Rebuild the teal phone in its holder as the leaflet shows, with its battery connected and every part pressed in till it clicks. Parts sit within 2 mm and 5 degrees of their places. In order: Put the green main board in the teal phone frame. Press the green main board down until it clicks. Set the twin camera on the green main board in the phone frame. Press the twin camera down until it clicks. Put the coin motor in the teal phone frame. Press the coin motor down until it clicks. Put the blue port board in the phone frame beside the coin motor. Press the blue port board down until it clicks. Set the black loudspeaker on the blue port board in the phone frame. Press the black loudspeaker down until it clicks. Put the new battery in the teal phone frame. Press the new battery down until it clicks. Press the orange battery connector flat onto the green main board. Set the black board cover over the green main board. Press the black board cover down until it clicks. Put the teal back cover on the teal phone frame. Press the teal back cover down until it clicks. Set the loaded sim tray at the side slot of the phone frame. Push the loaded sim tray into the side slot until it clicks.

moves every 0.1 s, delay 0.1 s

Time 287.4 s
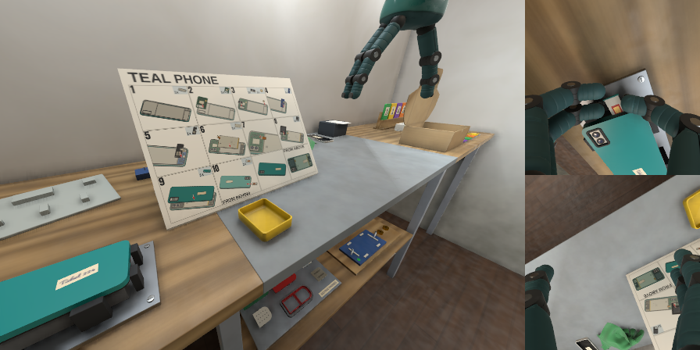C525 R555497338499600500401499487126t500425646i512574647m488574647e606450285 L417549268503600500487500599017t500518630i512484631m488484631e362466220

L497496500499499500500m500496500
L493497501494492500500t500503500
L489500501490484499500t500499500
L487501502488479498500t500498500
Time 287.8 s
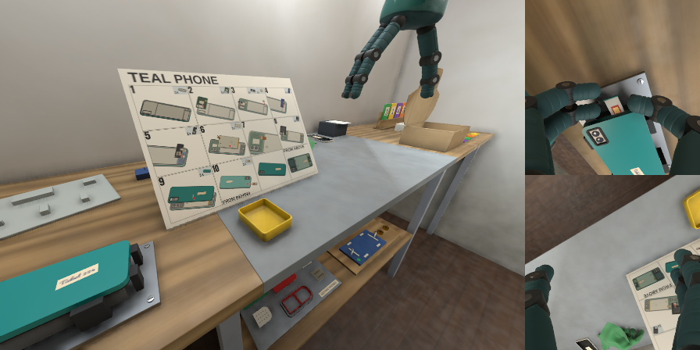C525 R555497338499600500401499487126t500425646i512574647m488574647e606450285 L414548268503600495479506598026t500524630i512480631m488480631e362466221

L487502502488479497500
L489502501490483497500
L491502500493487497500
L495501500496492499500
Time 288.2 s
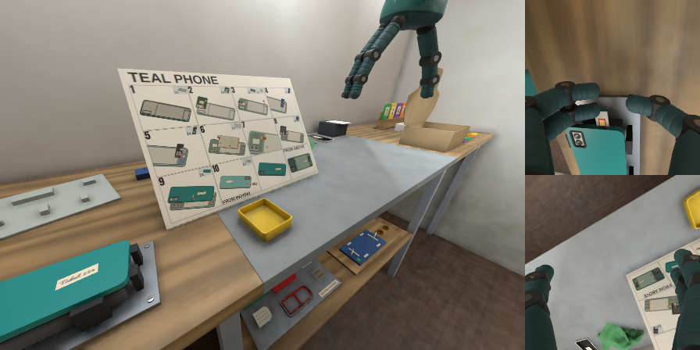C525 R555498338499600500401499487126t500425646i512574647m488574647e606450285 L409549268512597480452523585024t500522630i512480631m488480631e362467221

hold
L500500500500500500500
hold
L500500500
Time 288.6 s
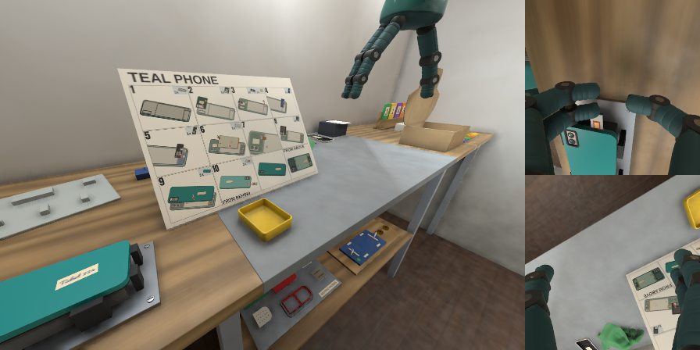C525 R555498338499600500401499487126t500425646i512574647m488574647e606450285 L409549268512597479450524583024t500522630i512480631m488480631e362467221

L500501500
L500504500
L500507500
L501507501
L503507502
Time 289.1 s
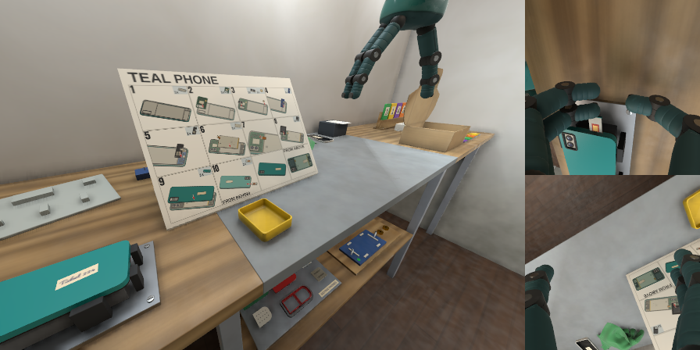C525 R555498338499600500401499487126t500425646i512574647m488574647e606450285 L409551268512597479450524583024t500522630i512480631m488480631e362468222

L505504503
L506500504
L506498505
L507499505
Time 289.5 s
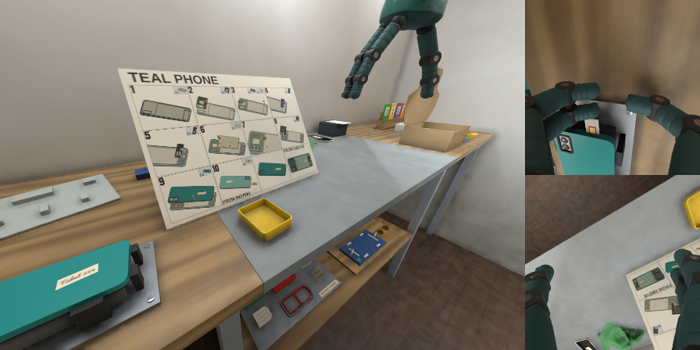C525 R555498338499600500401499487126t500425646i512574647m488574647e606450285 L411552269512597479450524583024t500522630i512480631m488480631e363470224

L506500504
L505500504
L506499504
L507499504m500500499
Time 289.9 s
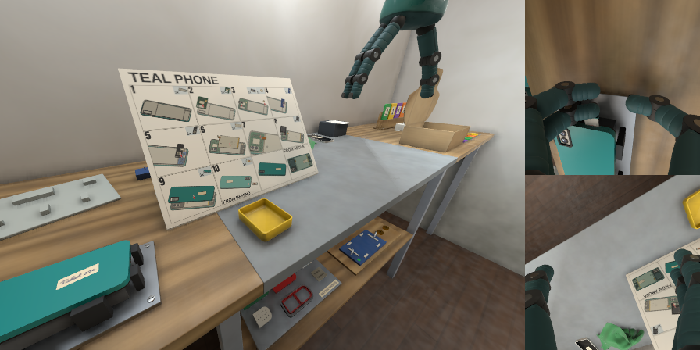C525 R555497338499600500401499487126t500425646i512574647m488574647e607450285 L413552271512597479451524583025t500522630i512480631m488480631e364472226

L507499505
L507500505
L506500504
L506499504
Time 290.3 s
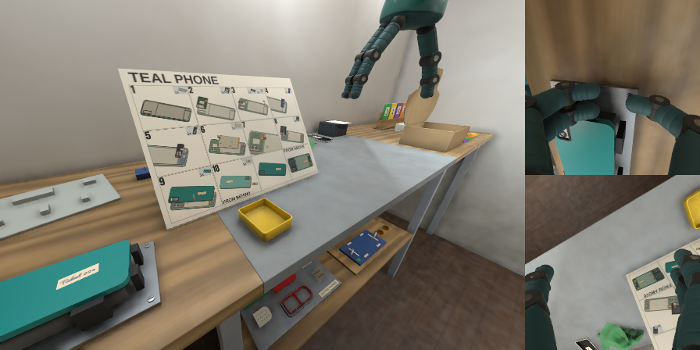C525 R555497338499600500401499487126t500425646i512574647m488574647e607450285 L414552272512597479451524583025t500522630i512480631m488480630e364473228

hold
hold
L502499501m500501500
L499499499
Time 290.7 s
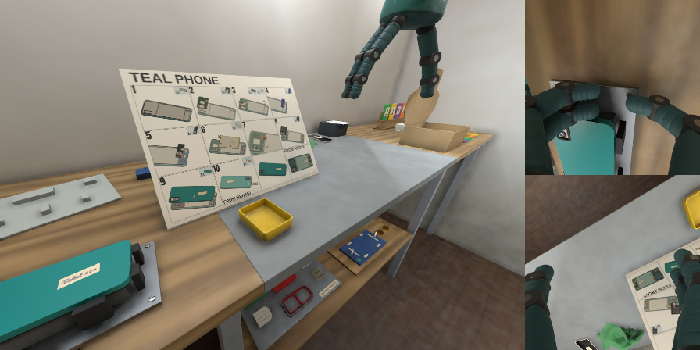C525 R555497338499600500401499487126t500425646i512574647m488574647e607450285 L414552272512597479451524584025t500522630i512480631m488480630e364473227

L495498497
L493495495t500504500i500495500m500496500
L494488495502500502500t500510500i500489500m500489500
L496479496505500503500i500490500
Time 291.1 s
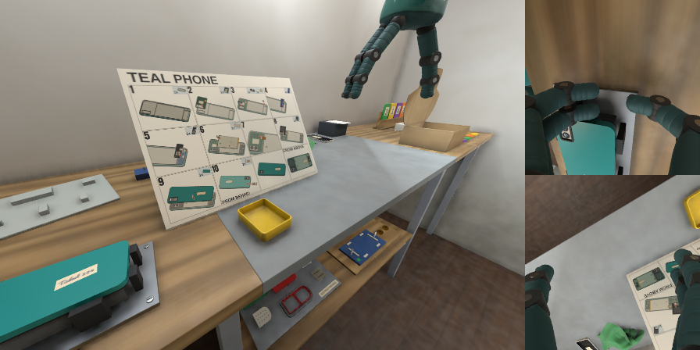C525 R555498338499600500401499487126t500425646i512574647m488574647e606450285 L412549270511597481450522584032t500525630i512476631m488476630e363469224

L497468496508500505500m500493500
L498459497509500506500
L498457497509500505500
L498462497508500505500
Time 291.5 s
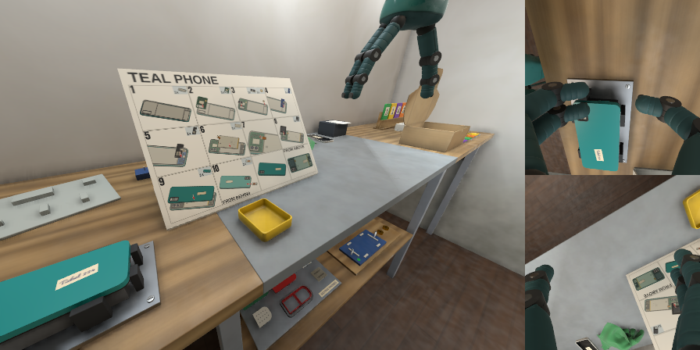C525 R555498338499600500401499487126t500425646i512574647m488574647e606450285 L411531269503600495449506586045t500532630i512469631m488470630e362458217

L499472498506500504500
L499482499504500502500
L499492499
hold
